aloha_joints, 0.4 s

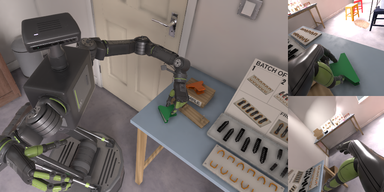R joints 120 132 -46 140 103 -71 99, 224 -405 336, 85 46 -27, 49 -87 6, 96, tips 15 -12 123, 21 106 124, 4 106 125, -13 107 122, -28 104 102. L joints 73 41 -67 86 112 -66 -18, 491 82 38, -29 -29 -91, -47 87 -13, 25, tips 16 -19 124, 14 -72 125, 7 -45 63, -10 -43 56, -22 -42 51. Torso joints 252. Base. Camera 447 -649 892, -8 68 -73, 98 17 5
[1.282, 0.715, -1.169, 1.508, 1.960, -1.151, -0.318, 0.26, 0.016, -0.019, 0.124, 0.014, -0.072, 0.125, 0.007, -0.045, 0.063, -0.010, -0.043, 0.056, -0.022, -0.042, 0.051, 2.089, 2.306, -0.801, 2.447, 1.806, -1.245, 1.720, 1.00, 0.015, -0.012, 0.123, 0.021, 0.106, 0.124, 0.004, 0.106, 0.125, -0.013, 0.107, 0.122, -0.028, 0.104, 0.102, 0.252, 0.000, 0.000, 0.000]

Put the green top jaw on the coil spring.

[1.277, 0.706, -1.171, 1.501, 1.955, -1.145, -0.321, 0.10, 0.017, -0.036, 0.121, 0.018, -0.055, 0.121, 0.007, -0.045, 0.063, -0.011, -0.043, 0.056, -0.022, -0.042, 0.050, 2.089, 2.307, -0.801, 2.447, 1.806, -1.245, 1.720, 1.00, 0.015, -0.012, 0.123, 0.021, 0.106, 0.124, 0.004, 0.106, 0.125, -0.013, 0.107, 0.122, -0.028, 0.104, 0.102, 0.252, 0.000, 0.000, 0.000]
